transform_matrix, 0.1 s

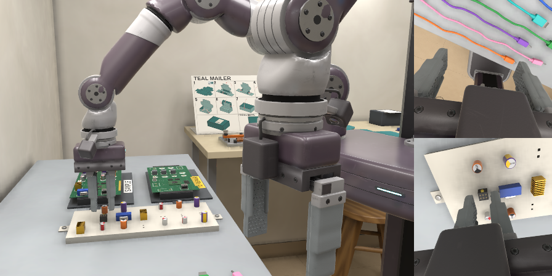R 509 -311 38, 0 0 -100, -96 29 0, 22. L 429 149 132, 0 0 -100, 0 -100 0, 94. Base. Camera 688 447 319, -47 -86 -19, -88 48 0
right matrix: -0.289 -0.957 -0.003 0.509 -0.957 0.289 0.001 -0.311 0.000 0.003 -1.000 0.038; gripper: 0.022
left matrix: 1.000 0.000 -0.002 0.429 0.000 -1.000 0.001 0.149 -0.002 -0.001 -1.000 0.132; gripper: 0.094
base: 0.000 0.000 0.000

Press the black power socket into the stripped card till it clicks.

right matrix: -0.288 -0.957 -0.003 0.509 -0.957 0.288 0.002 -0.311 -0.001 0.004 -1.000 0.022
left matrix: 1.000 0.000 -0.001 0.430 0.000 -1.000 0.001 0.149 -0.001 -0.001 -1.000 0.132
